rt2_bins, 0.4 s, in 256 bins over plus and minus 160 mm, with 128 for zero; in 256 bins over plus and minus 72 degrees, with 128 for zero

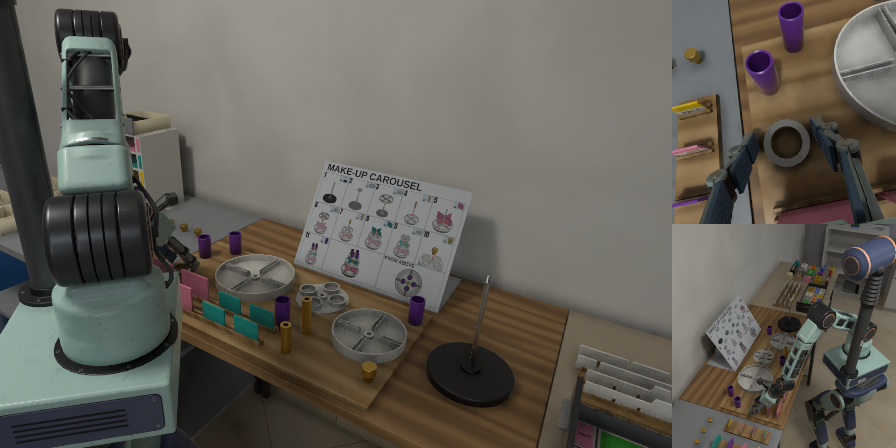R 75 576 43, 39 39 -83, 72 -70 1, 70. Base. Camera 159 -562 639, 25 88 -40, 97 -26 5

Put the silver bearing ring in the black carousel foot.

0 128 128 123 128 128 128 126 128 128 128
